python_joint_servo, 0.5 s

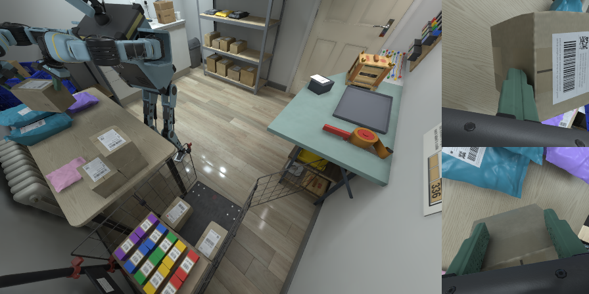R joints 131 49 -100 88 104 -105 117, 505 -331 1059, -18 -10 -98, -96 -20 20, 66. L joints 129 8 -92 103 -98 66 -80, 451 -119 1072, 33 -39 -86, -7 -92 39, 0. Torso joints 435. Base. Camera 865 957 1490, -59 -23 -77, -35 94 -2
right.servo_j([2.287, 0.847, -1.749, 1.544, 1.815, -1.836, 2.049])
right.gripper.move(0.066)
left.servo_j([2.248, 0.146, -1.598, 1.805, -1.716, 1.154, -1.396])
left.gripper.move(0.000)
torso.move(0.435)
base.move(0.000, 0.000, 0.000)

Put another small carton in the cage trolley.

right.servo_j([2.408, 0.907, -1.792, 1.653, 1.875, -1.881, 1.994])
left.servo_j([2.336, 0.073, -1.533, 1.861, -1.678, 1.234, -1.173])
torso.move(0.437)
